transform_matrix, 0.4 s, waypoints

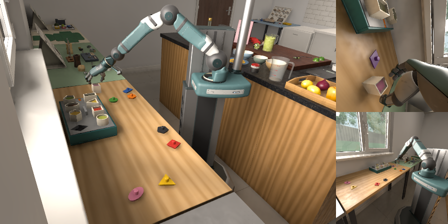R -100 -679 76, -50 -22 -84, 41 -91 0, 54, tips 15 12 124, 24 81 125, 6 82 125. Base. Camera 1309 -411 643, -87 11 -48, 10 99 5
matrix: 0.764 0.406 -0.501 -0.100 0.341 -0.914 -0.221 -0.679 -0.548 -0.002 -0.837 0.076; gripper: 0.054; thumb: 0.015 0.012 0.124; index: 0.024 0.081 0.125; middle: 0.006 0.082 0.125
base: 0.000 0.000 0.000

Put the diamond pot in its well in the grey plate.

matrix: 0.763 0.404 -0.505 -0.104 0.335 -0.915 -0.225 -0.679 -0.553 0.002 -0.833 0.069; gripper: 0.055; thumb: 0.016 0.012 0.124; middle: 0.006 0.081 0.125
